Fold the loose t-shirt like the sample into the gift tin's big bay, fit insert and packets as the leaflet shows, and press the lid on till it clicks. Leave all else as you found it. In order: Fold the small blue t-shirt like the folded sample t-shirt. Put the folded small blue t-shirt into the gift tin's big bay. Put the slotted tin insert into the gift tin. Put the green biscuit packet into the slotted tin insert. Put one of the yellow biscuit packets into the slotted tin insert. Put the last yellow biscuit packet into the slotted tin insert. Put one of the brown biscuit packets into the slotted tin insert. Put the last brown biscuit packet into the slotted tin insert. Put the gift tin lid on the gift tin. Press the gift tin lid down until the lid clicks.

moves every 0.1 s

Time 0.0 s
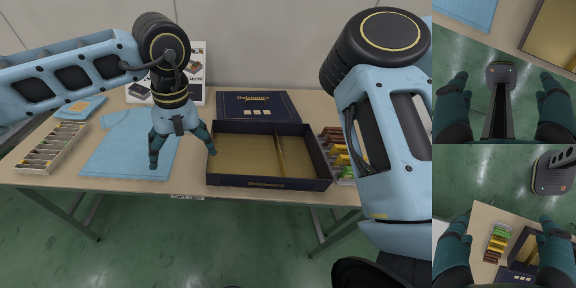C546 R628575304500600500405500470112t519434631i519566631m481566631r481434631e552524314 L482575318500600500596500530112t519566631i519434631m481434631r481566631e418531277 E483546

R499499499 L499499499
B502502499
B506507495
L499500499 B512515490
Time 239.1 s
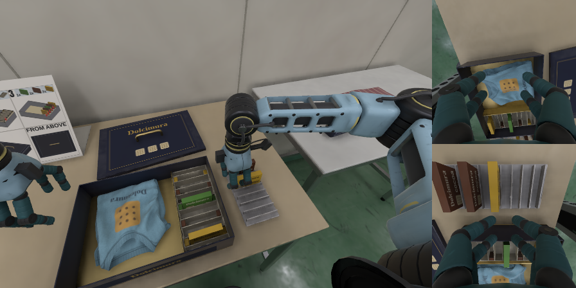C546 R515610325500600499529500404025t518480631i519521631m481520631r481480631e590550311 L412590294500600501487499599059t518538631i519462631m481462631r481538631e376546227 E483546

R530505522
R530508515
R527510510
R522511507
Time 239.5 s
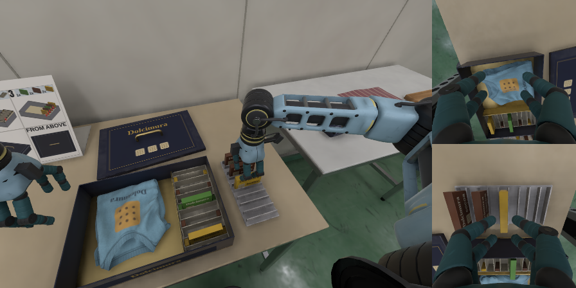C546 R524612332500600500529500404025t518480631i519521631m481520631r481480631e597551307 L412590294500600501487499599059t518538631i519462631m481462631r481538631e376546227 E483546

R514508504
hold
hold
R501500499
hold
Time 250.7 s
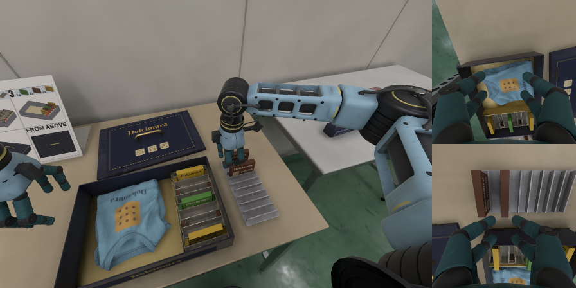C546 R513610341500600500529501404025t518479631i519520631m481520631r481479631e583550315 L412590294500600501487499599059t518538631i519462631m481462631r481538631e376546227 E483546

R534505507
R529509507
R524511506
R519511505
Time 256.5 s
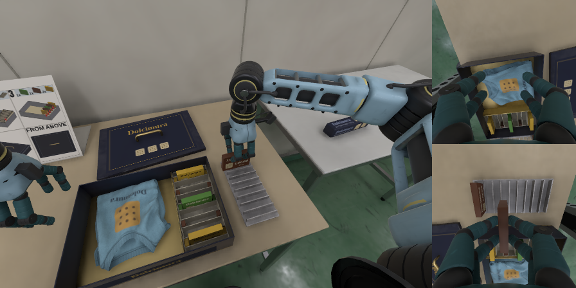C546 R517599337500600500528500404011t518486631i519512631m481513631r481486630e589546312 L412590294500600500487500599059t518538631i519462631m481462631r481538631e376546227 E483546

R475495456
R474497455500500500500
R473498456
R473499458
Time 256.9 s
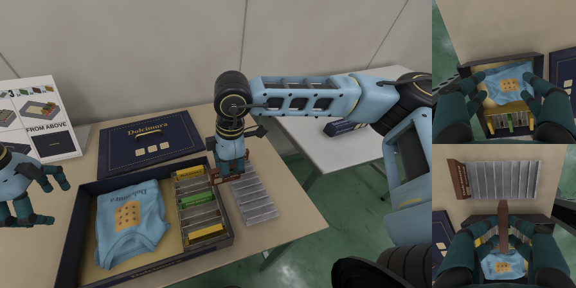C546 R507598321500600501528501404011t518486631i519512631m481513631r481486630e583544314 L412590294500600500487500599059t518538631i519462631m481462631r481538631e376546227 E483546

R472501460
R471503462500499500500
R472506466
R475508470e468497507
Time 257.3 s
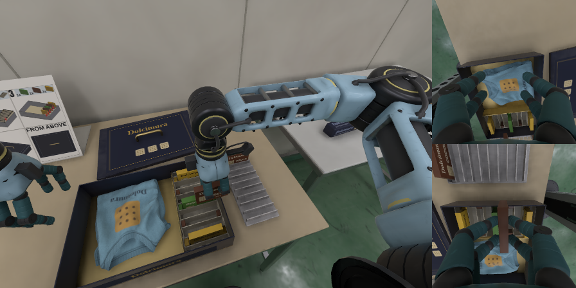C546 R499598310500600501529501404011t518486631i519512631m481513631r481486630e573543318 L412590294500600500487500599059t518538631i519462631m481462631r481538631e376546227 E483546

R481510478
R488512485
R493516492
R497520495
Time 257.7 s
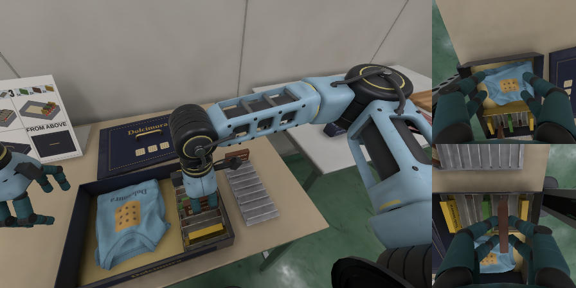C546 R492603303501600501529500404011t518486631i519512631m481513631r481486630e566543319 L412590294500600501487499599059t518538631i519462631m481462631r481538631e376546227 E483546

R499522497
R500520498
R500514498
R501507499
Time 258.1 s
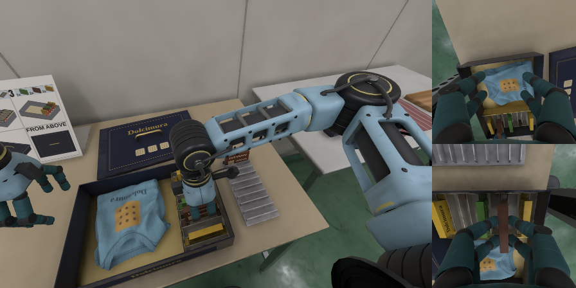C546 R491609302500600500529500404011t518486631i519512631m481513631r481486630e565546320 L412590294500600501487499599059t518538631i519462631m481462631r481538631e376546227 E483546

hold
hold
hold
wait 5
R501501500
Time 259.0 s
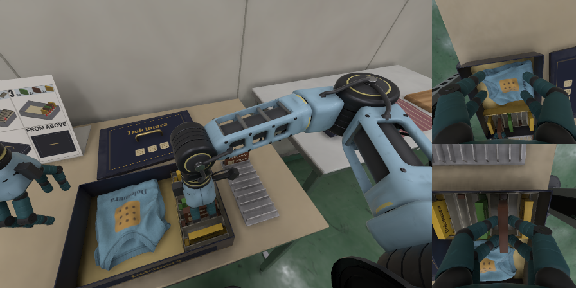C546 R491610302500600501529500404011t518486631i519512631m481513631r481486630e565547320 L412590294500600501487499599059t518538631i519462631m481462631r481538631e376546227 E483546

R501503499500501500500
R501505499
R501506499499502501500
R500506499
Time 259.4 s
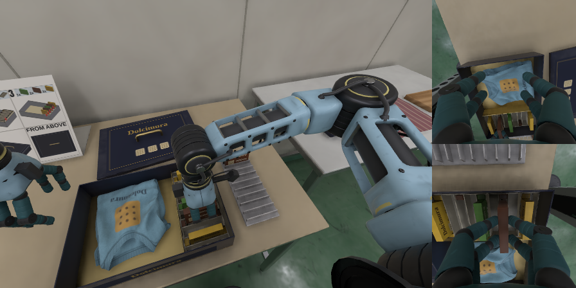C546 R491612302500600500528500404011t518486631i519512631m481513631r481486630e565547320 L412590294500600501487499599059t518538631i519462631m481462631r481538631e376546227 E483546

R501506499
R501506499
R501507499
R501507499
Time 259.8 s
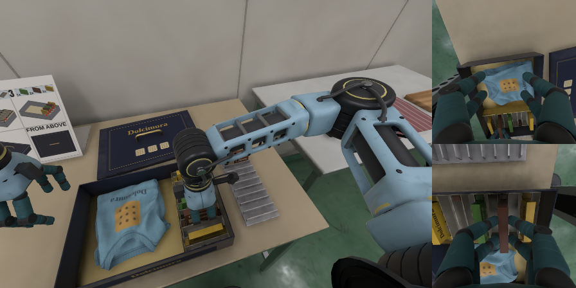C546 R491614302500600499527500404011t518486631i519512631m481513631r481486630e565549320 L412590294500600501487499599059t518538631i519462631m481462631r481538631e376546227 E483546

R501507499
R501507499
R501507499
R501507499
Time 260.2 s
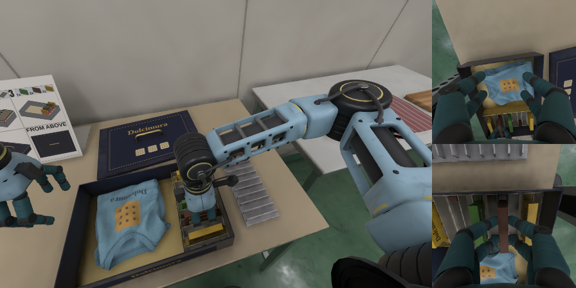C546 R491616302500600499527500404011t518486631i519512631m481513631r481486630e565550320 L412590294500600501487499599059t518538631i519462631m481462631r481538631e376546227 E483546

R501507499i500486494
R501507500
R501507500
R501507499
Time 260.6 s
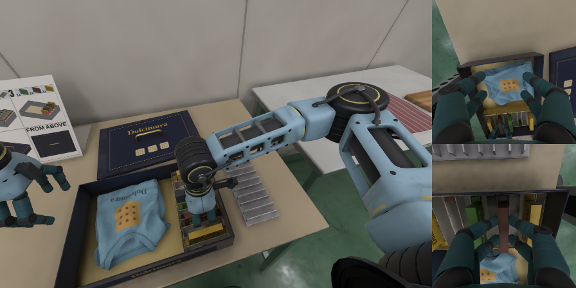C546 R491619302500600500527500404011t518486631i519512631m481513631r481486630e565551320 L412590294500600501487499599059t518538631i519462631m481462631r481538631e376546227 E483546

R501507499
hold
hold
R501500499
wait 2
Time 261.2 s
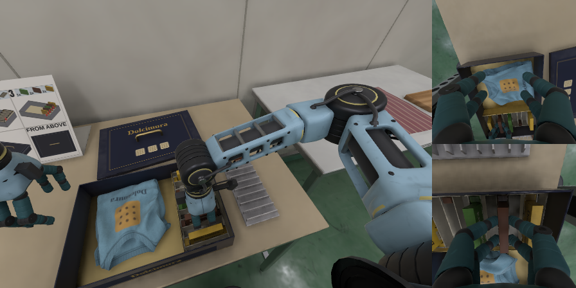C546 R491620302500600500527500404011t518486630i519512631m481513631r481486630e565552320 L412590294500600501487500599059t518538631i519462631m481462631r481538631e376546227 E483546

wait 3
R501500500t500507497i500490496m500490496r500510496
Rt500502499i500497499m500497499r500503499
Rt500499500i500501500m500501500r500499500
Rt500497500i500503500m500503500r500497500
Rt500497500i500503500m500503500r500497500
hold
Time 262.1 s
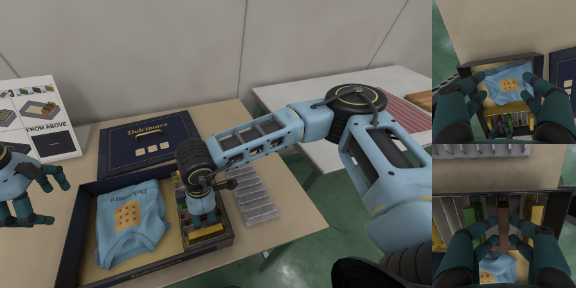C546 R491620302500600500527500404016t518483630i519515631m481516631r481484630e565552320 L412590294500600501487499599059t518538631i519462631m481462631r481538631e376546227 E483546

Rt500499500i500503500m500502500r500499500
Ri500503500m500502500r500499500
Rt500499500m500502500
Rr500499500
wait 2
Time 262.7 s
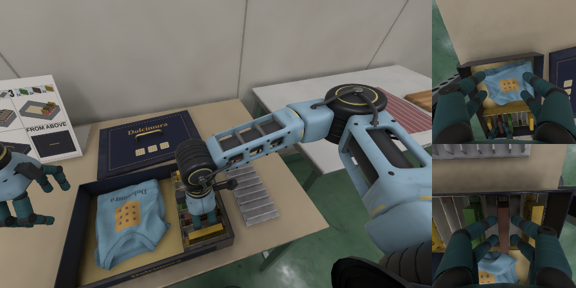C546 R491621302500600500527500404021t518481630i519519631m481519631r481482631e565552320 L412590294500600501487499599059t518538631i519462631m481462631r481538631e376546227 E483546

R501491499t500499500i500501500m500501500r500498500
R501482499t500498500i500502500m500502500
R502476502
R504476506500499499500
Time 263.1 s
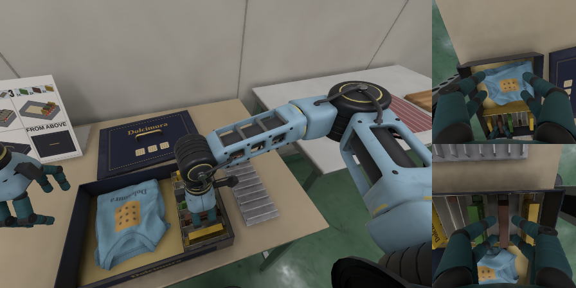C546 R491617302499600500527500404024t518480631i519520631m481520631r481480631e565550320 L412590294500600501487500599059t518538631i519462631m481462631r481538631e376546227 E483546

R510479519501498499500
R516482532
R521487543500498500500
R523492550
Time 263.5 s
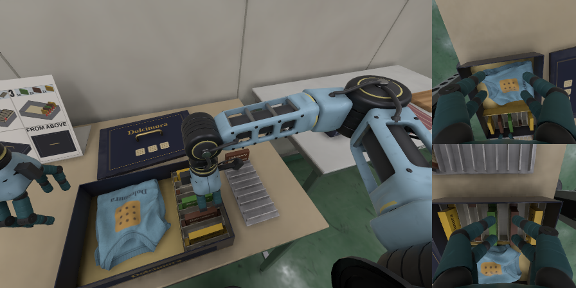C546 R495610311500600500529500404025t518479631i519521631m481521631r481480631e571547319 L412590294500600501487499599059t518538631i519462631m481462631r481538631e376546227 E483546

R522496556
R519499560
R517500562
R517501562
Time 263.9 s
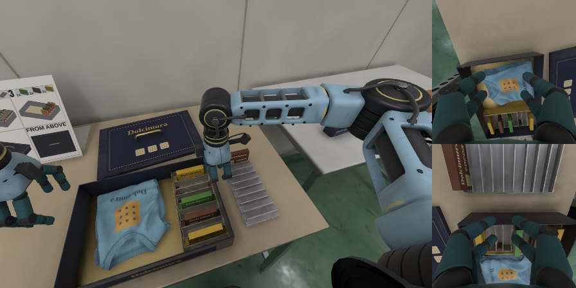C546 R502609330500600499530499405025t518479631i519521631m481521631r481480631e577548317 L412589294500600501487499599059t518538631i519462631m481462631r481538631e376546227 E483546

R519501559502501500500
R521501553
R523501543
R525502533
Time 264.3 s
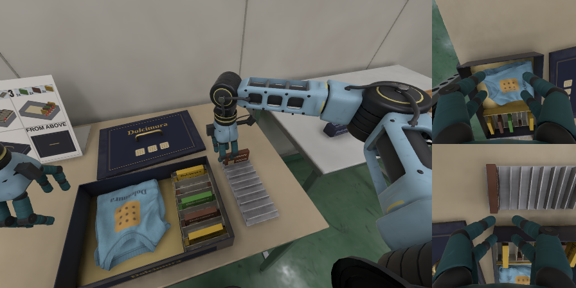C546 R508609348500600499529500404025t518479631i519521631m481521631r481480631e578549317 L412589294500600501487499599059t518538631i519462631m481462631r481538631e376546227 E483546

R527505523e511500496
R528508516
R527510510
R523511507
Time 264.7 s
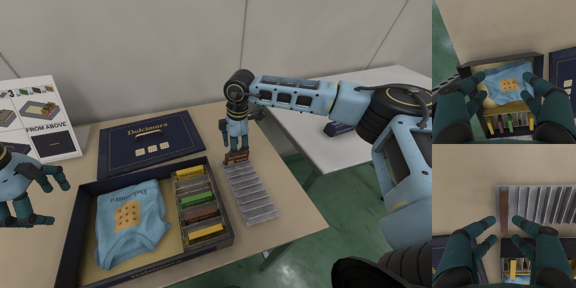C546 R517612355500600500529500404025t518479631i519521631m481521631r481480631e582550315 L412590294500600501487499599059t518538631i519462631m481462631r481538631e376546227 E483546

R516508503
R508504501
R503501500500501500500
hold
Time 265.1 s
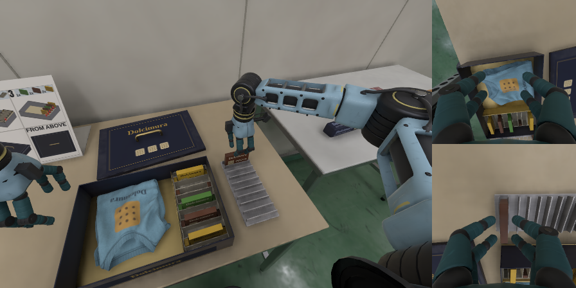C546 R521614356500600500529500404025t518479631i519521631m481521631r481480631e585551314 L412590294500600501487499599059t518538631i519462631m481462631r481538631e376546227 E483546

hold
hold
R500501499
R500503499
R500505499
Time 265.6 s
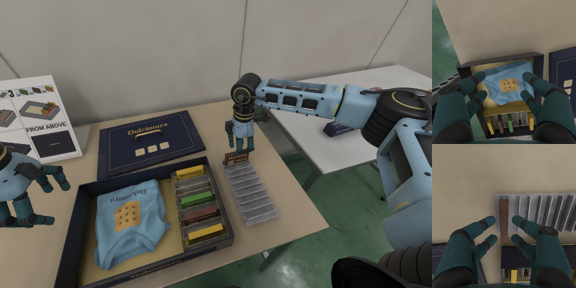C546 R521614357500600500528500404025t518479631i519521631m481521631r481480631e584551314 L412590294500600501487499599059t518538631i519462631m481462631r481538631e376546227 E483546

R500506499
R500507499
R500507499
R501507499
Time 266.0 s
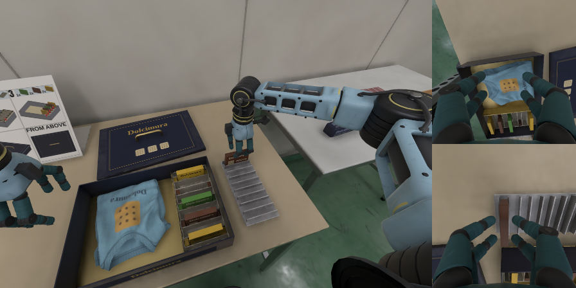C546 R521617357500600500528500404025t518479631i519521631m481521631r481480631e584552314 L412590294500600501487499599059t518538631i519462631m481462631r481538631e376546227 E483546

R501507499
R500507499
R500507499
R500507499
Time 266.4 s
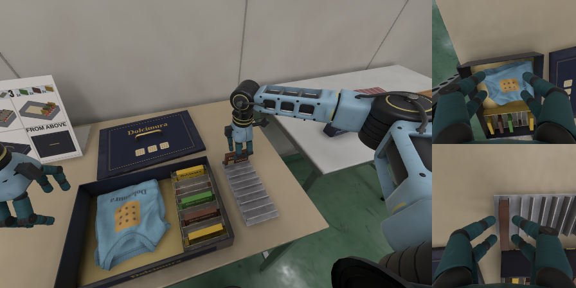C546 R521619357500600500528500404025t518479631i519521631m481521631r481480631e584553314 L412590294500600501487499599059t518538631i519462631m481462631r481538631e376546227 E483546

hold
hold
hold
hold
Rt500504500i500495500m500495500r500504500
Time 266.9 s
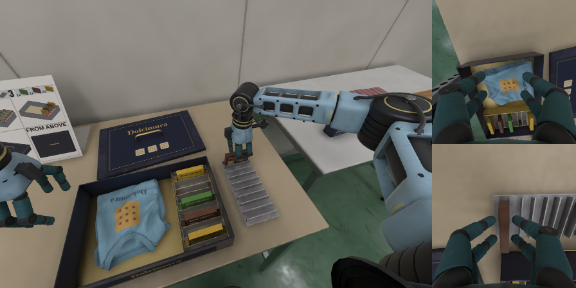C546 R521621357500600500528500404025t518479631i519521631m481521631r481480631e584553314 L412590294500600501487499599059t518538631i519462631m481462631r481538631e376546227 E483546

hold
Ri500495500
Rt500504500i500495500m500495500r500504500
Ri500495500m500495500r500504500
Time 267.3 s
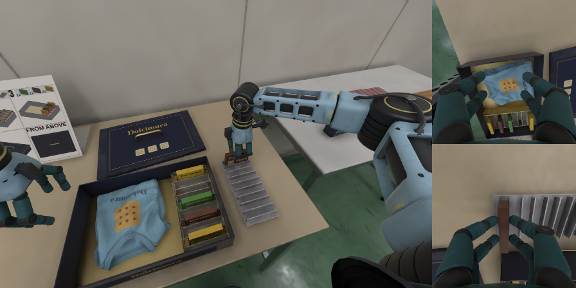C546 R521621357500600500528500404015t518484631i519515631m481515631r481484631e584553314 L412590294500600501487499599059t518538631i519462631m481462631r481538631e376546227 E483546

Rt500504500i500495500m500495500
Rt500501500i500497499m500498499r500501500
Rt500504498i500492496m500492496r500508497
Rt500508496i500486493m500486493r500514494
Rt500510496i500484493m500484493r500516493
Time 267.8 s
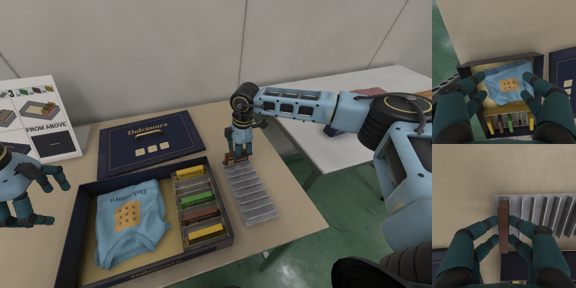C546 R521621357500600500528500404012t518485631i519513631m481513631r481485631e584553314 L412590294500600501487499599059t518538631i519462631m481462631r481538631e376546227 E483546

Rm500486494
Ri500486494
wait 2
R500495499
R500489499
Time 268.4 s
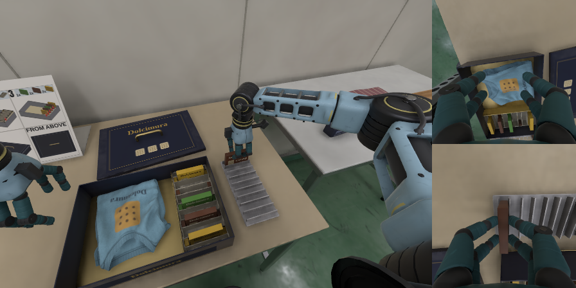C546 R521620357500600500528500404011t518486630i519512630m481513630r481486630e584553314 L412590294500600501487500599059t518538631i519462631m481462631r481538631e376546227 E483546

R500483499
R500479499
R500475499
R500471499
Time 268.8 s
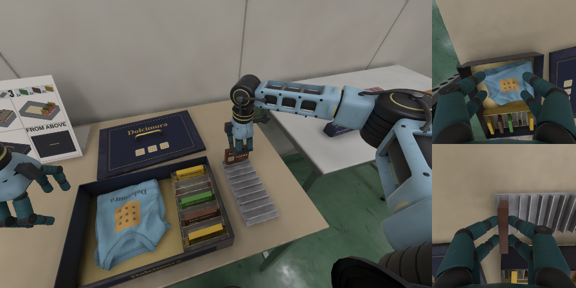C546 R520614356500600500528500404011t518486630i519512630m481513630r481486630e584551314 L412590294500600501487500599059t518538631i519462631m481462631r481538631e376546227 E483546

R497467498
R494465496
R490470493
R487477491
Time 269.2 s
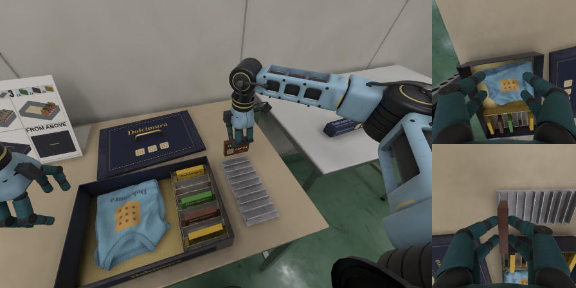C546 R519603356500600501528501404011t518486630i519512630m481513630r481486630e584547314 L412590294500600500487500599059t518538631i519462631m481462631r481538631e376546227 E483546

R483484486
R479489481e488492504
R475492475
R471494470
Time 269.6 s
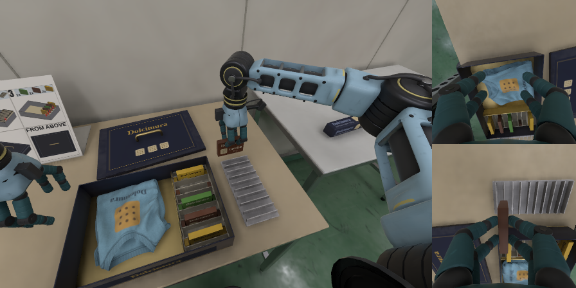C546 R512599350500600501528501404011t518486630i519512630m481513630r481486630e581545315 L412589294500600500487500599059t518538631i519462631m481462631r481538631e376546227 E483546

R469494466
R467496465
R467497467499500500500
R467499469
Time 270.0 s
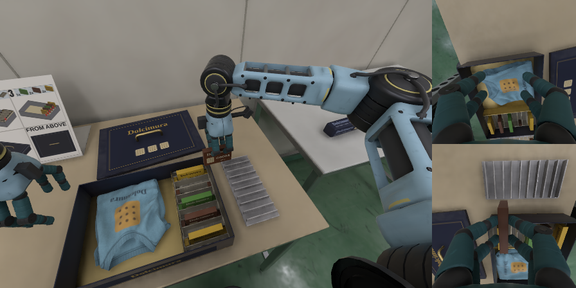C546 R501597340500600501528501404011t518486630i519512630m481513630r481486630e575543317 L412589294500600501487500599059t518538631i519462631m481462631r481538631e376546227 E483546

R467501470
R467504471
R469506474
R473508478
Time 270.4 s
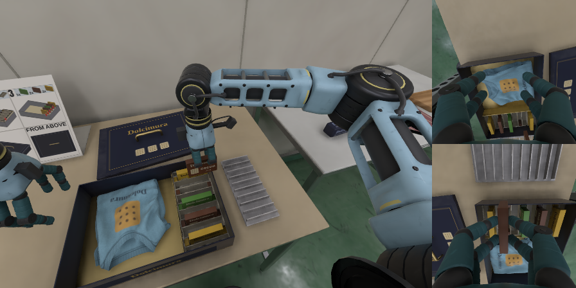C546 R490599330501600500528500404011t518486630i519512630m481513630r481486630e566543319 L412589294500600500487500599059t518538631i519462631m481462631r481538631e376546227 E483546

R481510484
R488513490
R494517494
R497520497
